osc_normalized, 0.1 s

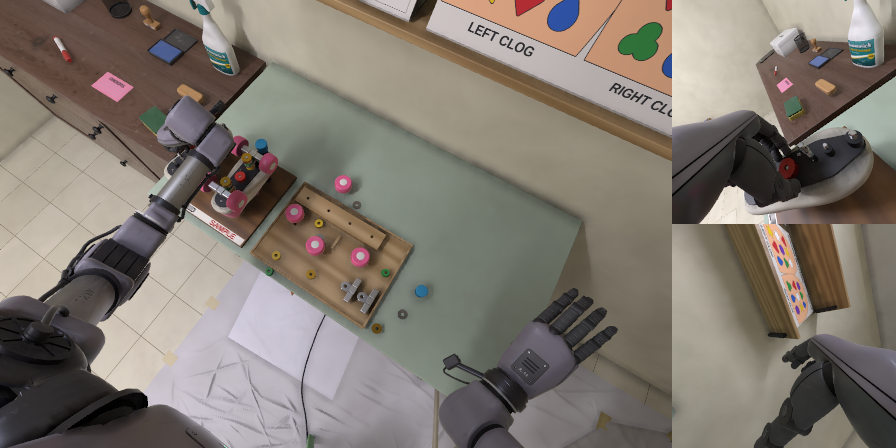R 444 -255 299, 75 -49 -44, 58 16 80, 96, tips 15 -12 123, 26 105 124, 5 106 125, -16 106 122, -40 102 103. L 423 611 139, 1 0 -100, 1 -100 0, 33, tips 15 -23 125, 23 -70 125, 5 -71 125, -11 -40 66, -27 -38 59. Base. Head 33 69. Camera 207 30 869, 30 20 -93, 54 -84 0

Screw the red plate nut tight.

[0.000, 0.000, 0.000, 0.000, 0.000, 0.000, -1.00, 0.000, 0.000, 0.000, 0.000, 0.000, 0.000, 0.000, 0.000, 0.000, 0.000, 0.000, 0.000, 0.000, 0.000, 0.000, 0.001, 0.004, 0.000, 0.000, 0.000, -0.006, 0.43, 0.000, -0.019, 0.000, -0.001, 0.015, 0.000, 0.000, 0.013, 0.000, 0.000, 0.000, 0.000, 0.000, 0.000, 0.000, 0.000, 0.000, 0.000, 0.000, 0.000]
